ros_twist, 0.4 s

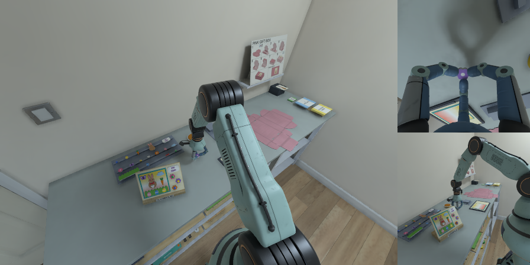R 516 -150 40, 0 0 -100, 51 -86 0, 19, tips 0 -19 133, 14 8 133, -15 9 133. Base. Camera 38 164 769, 60 -41 -68, -56 -83 0

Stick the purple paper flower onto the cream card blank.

twist: {linear: {x: -0.142, y: -0.241, z: 0.000}, angular: {x: 0.02, y: 0.00, z: -0.02}}
gripper: {position: 0.004}
thumb: {thumb_x: 0.000, thumb_y: 0.000, thumb_z: 0.000}
index: {index_x: 0.000, index_y: 0.000, index_z: 0.000}
middle: {middle_x: 0.000, middle_y: 0.000, middle_z: 0.000}
cmd_vel: {linear: {x: 0.000, y: 0.000}, angular: {z: 0.000}}
